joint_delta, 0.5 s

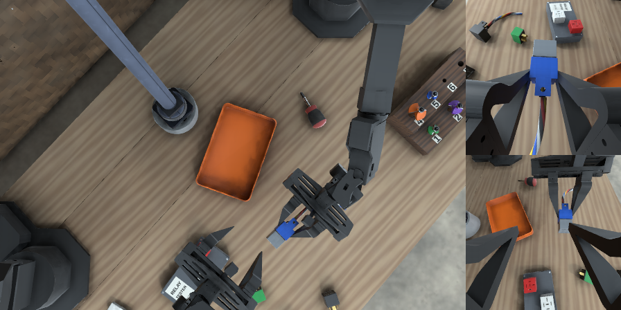R joints 41 2 110 54 48 96, 310 -88 977, -6 75 -66, 100 7 0, 66. L joints 48 24 94 55 37 98, 356 -3 897, 0 -73 -68, -100 1 -1, 29. Camera 244 -32 1678, -9 6 -99, 70 72 -2

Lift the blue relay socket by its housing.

R527531474494479519500 L542413582474474574490
